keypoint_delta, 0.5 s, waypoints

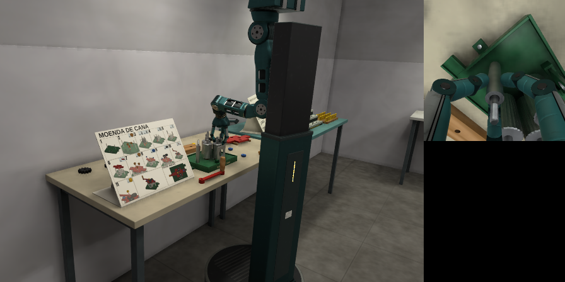R 66 480 1707, 0 100 1, -30 1 -95, 19, tips 0 -17 152, 16 9 152, -15 9 153. Base. Camera 576, 1 27 96, 100 -4 0

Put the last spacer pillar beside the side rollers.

R501485501510500531489501467t500482500i517509500m484509500 B500500500
